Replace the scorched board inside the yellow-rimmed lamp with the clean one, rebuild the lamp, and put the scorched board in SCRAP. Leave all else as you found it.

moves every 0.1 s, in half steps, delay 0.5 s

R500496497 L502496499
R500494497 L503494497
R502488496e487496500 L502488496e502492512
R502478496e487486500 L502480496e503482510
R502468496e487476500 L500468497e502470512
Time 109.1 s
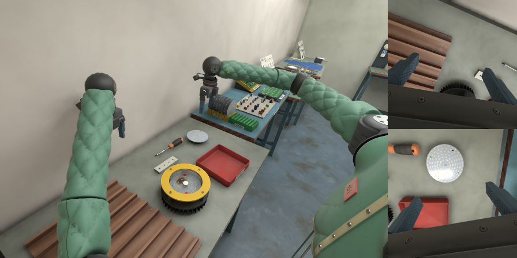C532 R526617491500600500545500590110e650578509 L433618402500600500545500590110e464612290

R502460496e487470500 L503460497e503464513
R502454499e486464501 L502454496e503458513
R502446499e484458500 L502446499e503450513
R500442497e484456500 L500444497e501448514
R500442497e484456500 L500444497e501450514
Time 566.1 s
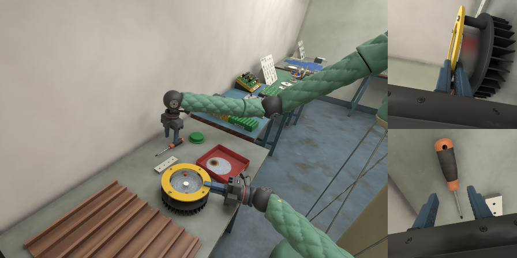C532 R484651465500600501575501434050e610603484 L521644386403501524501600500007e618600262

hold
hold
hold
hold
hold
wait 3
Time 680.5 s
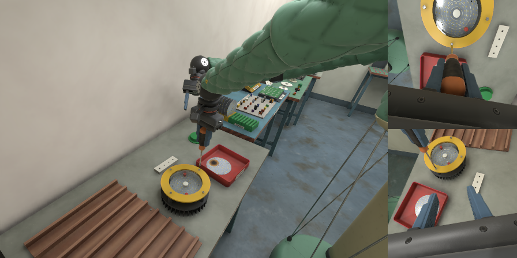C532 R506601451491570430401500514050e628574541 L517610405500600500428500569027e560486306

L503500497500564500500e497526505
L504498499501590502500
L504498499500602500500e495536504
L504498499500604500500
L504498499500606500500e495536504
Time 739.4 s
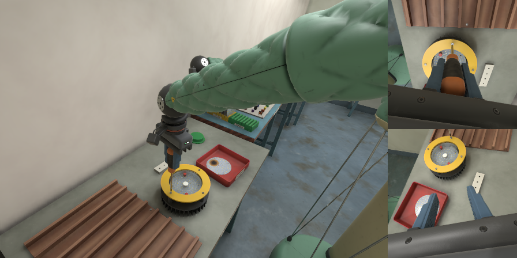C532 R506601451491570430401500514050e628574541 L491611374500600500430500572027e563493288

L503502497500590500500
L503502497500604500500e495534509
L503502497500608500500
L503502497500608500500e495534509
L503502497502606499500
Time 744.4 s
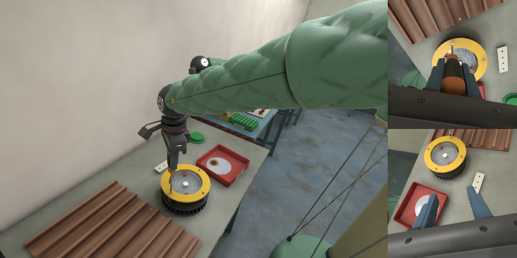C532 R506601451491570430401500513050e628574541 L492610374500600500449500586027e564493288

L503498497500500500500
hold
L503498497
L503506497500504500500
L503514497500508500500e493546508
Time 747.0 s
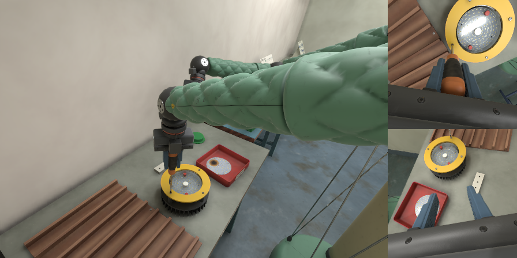C532 R506601451491570430401500514050e628574541 L492612374500600500600500503027e565505282

L503502497500608500500e494524518
L503502497500608500500
L502502496502608499500e496524514
L502502496502608499500
L503500497500600500500e494520518
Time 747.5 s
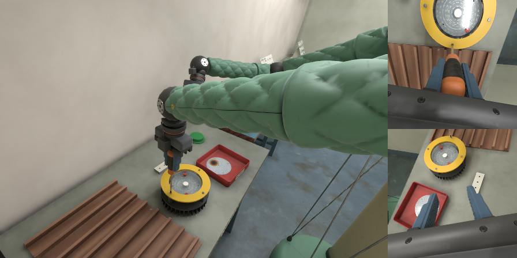C532 R506601451491570430401500514050e628574541 L491612374500600500560500420027e565507282

L503492497500560500500
L503484497500510500500
L503482497500454500500e494502518
L503488497500414500500e492502522
L504494499500394500500e494506521
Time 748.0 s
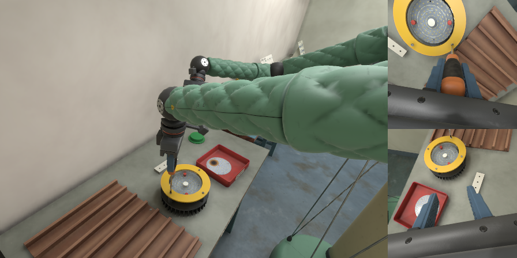C532 R506601451491570430401500514050e628574541 L491612374500600500468500405027e565509281

L503496497500392500500
L502496499500388500500e494506521
L502500496500390500500
L502496499498390501500e490502523
L503496497500398500500
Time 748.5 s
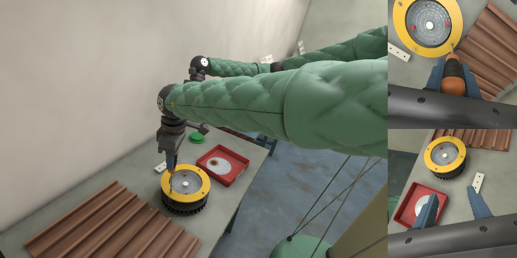C532 R506601451491570430401500514050e628574541 L491611374500600500492500400027e565507281

L503494500500432500500
L503498497500474500500
L503496497
hold
L502498496
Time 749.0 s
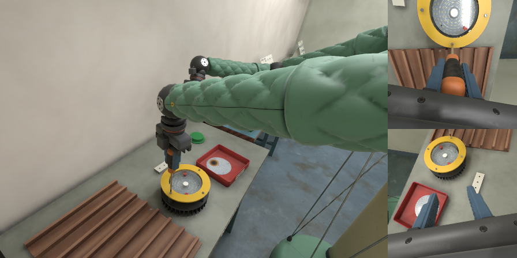C532 R506601451491570430401500514050e628574541 L491611374500600500573500432027e565505281

L500506497500504500500
L500514497500510500500
L503512497500520500500e494522521
L502504496501536502500e494516518
L502502496500562500500
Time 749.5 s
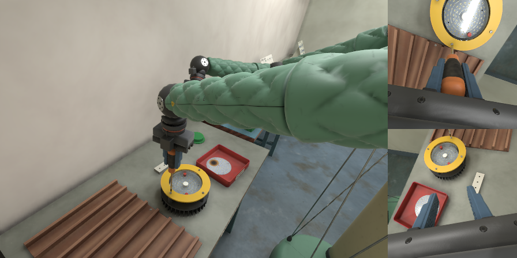C532 R506601451491570430401500514050e628574541 L492610374500600500590500457027e565505281

L503502497500586500500e494524518
L503502497500598500500
L503502497500600500500e497522513
L503502497500604500500
L503502497500604500500e497522513
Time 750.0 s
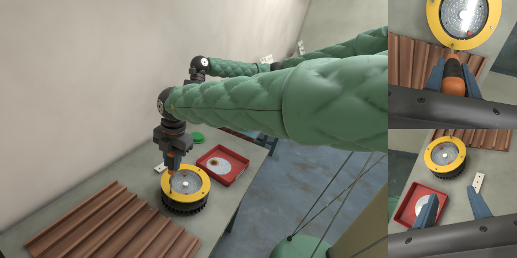C532 R506601451491570430401500513050e628574541 L491612374500600500580500439027e565506282

L503502497500600500500e497522513
L505500496500594500500e496520514
L503492495500556500500
L502484496502512499500
L503482497500456500500e494500518
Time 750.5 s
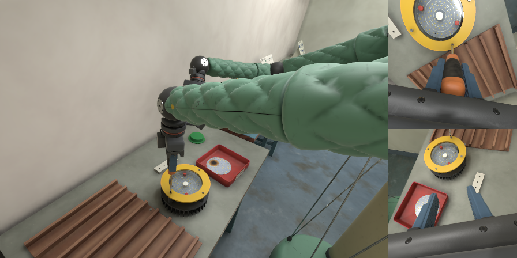C532 R506601451491570430401500514050e628574541 L491612374500600499503499400027e565508281

L504488499500416500500e494498521
L504494499500396500500e494504521
L503496497500392500500
L500498497500390500500e494508521
L500496497500392500500
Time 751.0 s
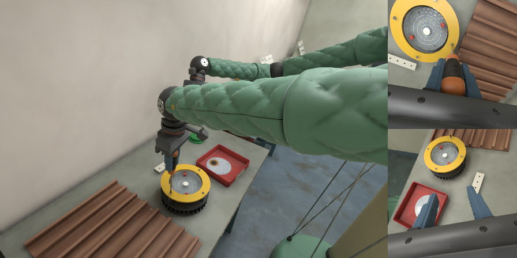C532 R506601451491570430401500514050e628574541 L491611374500600500459500409027e565508280

L502496499500392500500e490504523
L503498497500390500500
L503494497500392500500e491508520
L505496496500390500500e494506521
L503496497500390500500
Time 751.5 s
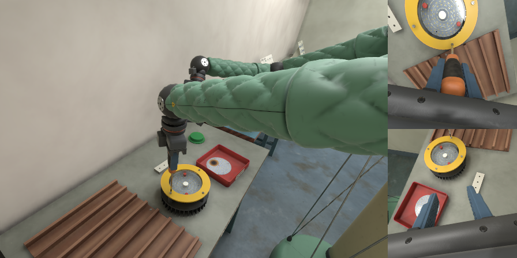C532 R506601451491570430401500514050e628574541 L491610374500600500549500413027e565505281

L503498497500392500500e492508525
L500496497500390500500
L502494499500392500500e492504525
L503498497500392500500e493500523
L503496497500390500500
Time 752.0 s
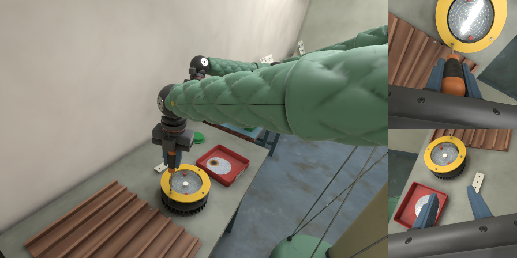C532 R506601451491570430401500514050e628574541 L492611374500600500600500493027e565503282

L503496497500392500500e492504525
L503496497500392500500
L502496499500392500500e491502528
L502496499500390500500
L502496499500388500500e493500526
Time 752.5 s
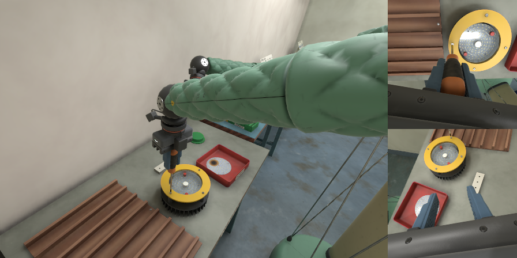C532 R506601451491570430401500514050e628574541 L491611374500600500561500580027e564500283

L503496497500392500500
L503496497500392500500e491502528
L503496497500400500500
L503496497500436503500
hold
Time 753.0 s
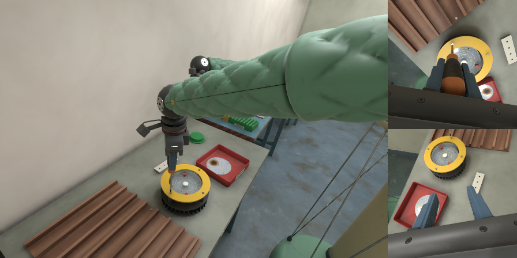C532 R506601451491570430401500514050e628574541 L491611374500600500466500594027e564496286

L502496499500496500500
L502496499
hold
L503498497
L503506497500504500500
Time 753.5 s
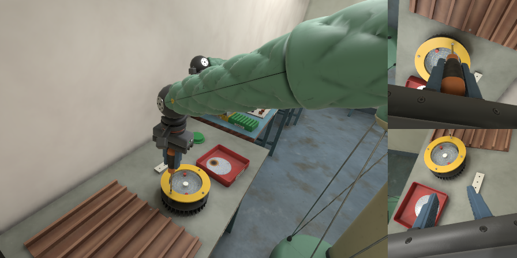C532 R506601451491570430401500514050e628574541 L492611374500600500410500543027e564493287

L503514500500510500500
L503510500500520500500
L503502497500536500500e494524515
L503502497500564500500
L503502497500592500500e496532508
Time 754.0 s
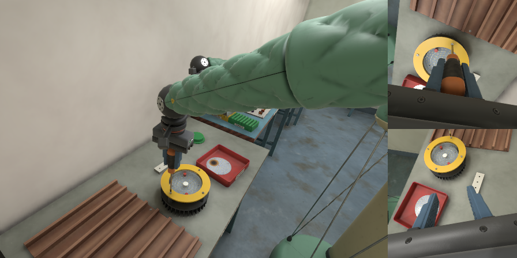C532 R506601451491570430401500513050e628574541 L491611374500600500410500543027e564494287

L503502497500604500500
L502502496502604499500e497536505
L502502496502608499500
L503502497502610499500e496534508
L503502497501608502500
